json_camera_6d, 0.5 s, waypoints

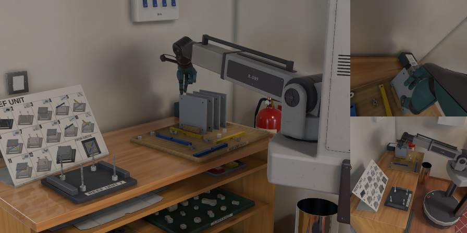R 32 -114 2082, -4 97 26, 19 -25 95, 22, tips 15 29 122, 24 66 123, 6 66 123, -9 31 78, -19 32 70. Base. Camera 627, -1 -97 -25
{"arm": {"position": [0.032, -0.114, 2.082], "rotation": [-0.980, -0.087, 0.177, 0.193, -0.246, 0.950], "gripper": 0.022, "thumb": [0.015, 0.029, 0.122], "index": [0.024, 0.066, 0.123], "middle": [0.006, 0.066, 0.123], "ring": [-0.009, 0.031, 0.078], "little": [-0.019, 0.032, 0.070]}, "base": [0.000, 0.000, 0.000]}

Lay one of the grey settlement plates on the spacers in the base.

{"arm": {"position": [0.170, -0.146, 2.225], "rotation": [-0.742, -0.166, 0.650, 0.671, -0.193, 0.716], "gripper": 0.022, "thumb": [0.015, 0.029, 0.122], "index": [0.024, 0.066, 0.123], "middle": [0.006, 0.066, 0.123], "ring": [-0.009, 0.031, 0.078], "little": [-0.017, 0.032, 0.071]}, "base": [0.000, 0.000, 0.000]}
